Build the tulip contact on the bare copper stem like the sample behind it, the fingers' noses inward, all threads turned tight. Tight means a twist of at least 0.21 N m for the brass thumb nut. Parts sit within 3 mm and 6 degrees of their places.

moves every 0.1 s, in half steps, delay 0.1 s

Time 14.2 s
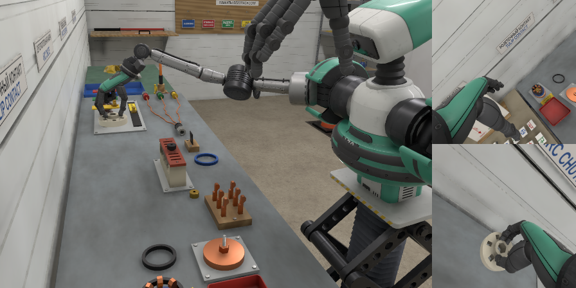C523 R419593532500600500404499472031t516525624i524571625m506570625r490543556l478542551e522568543 L526518356499600500599501510096t515512623i521394624m504394625r487393622l472396602e591543346

Re500480484 L499490498
R500500500502500499500 L499498498
R500504500
hold
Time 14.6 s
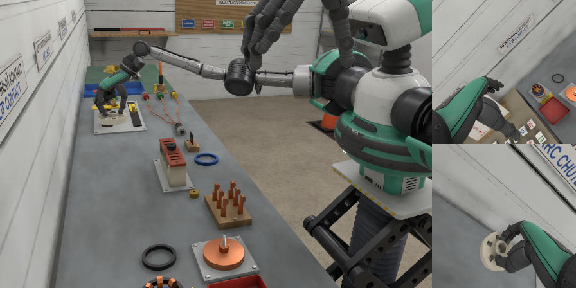C523 R419592532500600500404500472031t516525624i524571625m506570625r490543556l478542551e522563539 L525517356500600500599500511096t515512623i521394624m504394625r487393622l472396602e592539346

hold
hold
R516496485
R532502463
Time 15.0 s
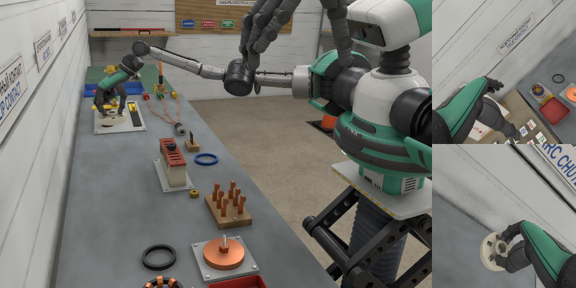C523 R419592531500600500404500472031t516525624i524571625m506570625r490543556l478542551e522563539 L525516356500600500599500511096t515512623i521394624m504394625r487393622l472396602e591539347

R550512441500502500500
R566516423
R577520411
R580520406
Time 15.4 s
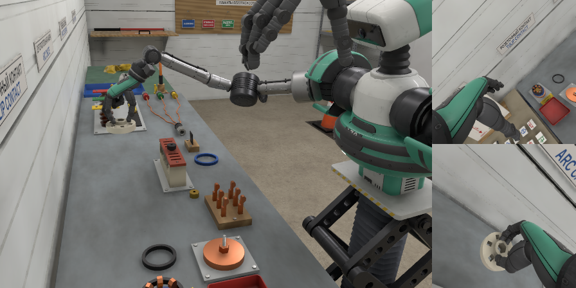C523 R430595517500600501404500473031t516525624i524571625m506570625r490543556l478542551e527575548 L525516356500600500599500511096t515512623i521394624m504394625r487393622l472396602e591539347

R581522403499502498500e521530522
R581522403
R581522403499502498500
R581522403
